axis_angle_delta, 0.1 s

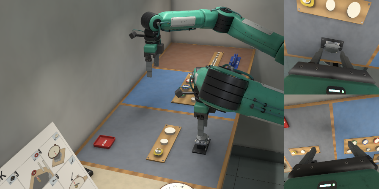R 695 -118 205, 0 0 -100, 0 -100 0, 110. L 447 118 84, -1 0 -100, -8 -100 0, 60. Base. Camera 322 1285 820, 26 -85 -45, -96 -27 -4

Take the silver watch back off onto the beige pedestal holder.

right position: 0.0 0.0 0.0; rotation: -0.85 0.52 0.04 0.1
left position: 0.0 0.0 -0.2
base: 0.0 0.0 0.0
